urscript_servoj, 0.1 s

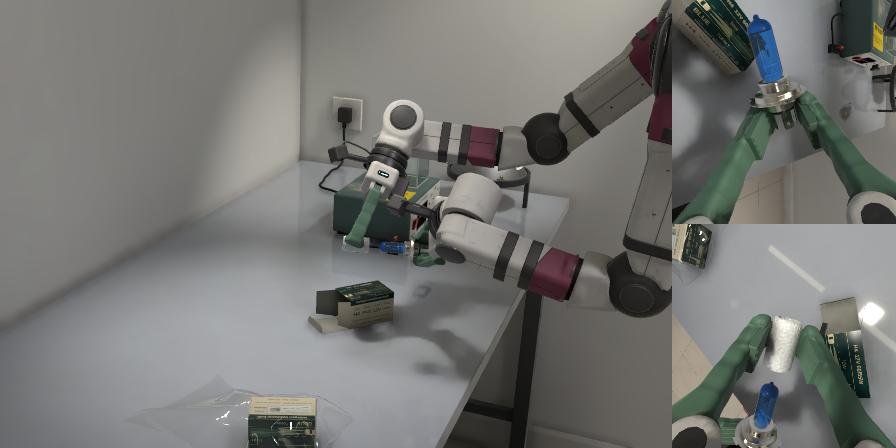R joints 41 -2 54 -142 77 -11, 532 44 158, 14 61 -78, 38 -76 -52, 23. L joints 0 -7 102 -146 71 -158, 428 7 147, 48 -61 -63, 22 -61 76, 20. Torso joints 828. Camera 76 1255 650, 35 -87 -34, -92 -38 3
servoj([0.7177, -0.0292, 0.9496, -2.4815, 1.3463, -0.1861]) # right
rq_move(197) # right
servoj([0.0015, -0.1290, 1.7806, -2.5508, 1.2428, -2.7586]) # left
rq_move(205) # left
set_torso([0.828])

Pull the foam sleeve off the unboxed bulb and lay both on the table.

servoj([0.7152, -0.0296, 0.9553, -2.4828, 1.3464, -0.1845]) # right
rq_move(204) # right
rq_move(254) # left
